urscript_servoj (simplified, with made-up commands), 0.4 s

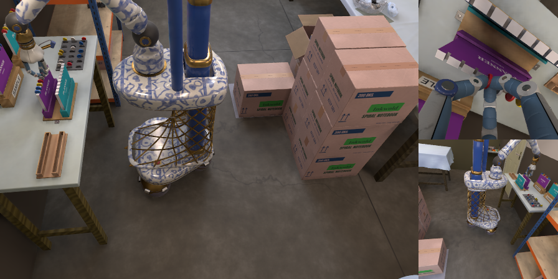R joints 1 29 9 102 -6 50 -81, 519 46 921, 0 -1 -100, -4 100 -1, 0, tips 0 -8 144, 5 6 144, -5 6 143. Torso joints 514. Base. Camera -18 1177 1915, -12 -58 -80, -99 12 6
servoj([0.0180, 0.5003, 0.1577, 1.7782, -0.1095, 0.8725, -1.4172])
rq_move(255)
set_thumb([0.000, -0.008, 0.144])
set_index([0.005, 0.006, 0.144])
set_middle([-0.005, 0.006, 0.143])
set_torso([0.514])
set_base([0.000, 0.000, 0.0000])

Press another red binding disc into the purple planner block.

servoj([0.0184, 0.5016, 0.1582, 1.7770, -0.1093, 0.8790, -1.4172])
set_thumb([0.000, -0.009, 0.144])
set_index([0.005, 0.006, 0.145])
set_middle([-0.005, 0.006, 0.145])
set_torso([0.513])
set_base([0.000, 0.000, -0.0001])
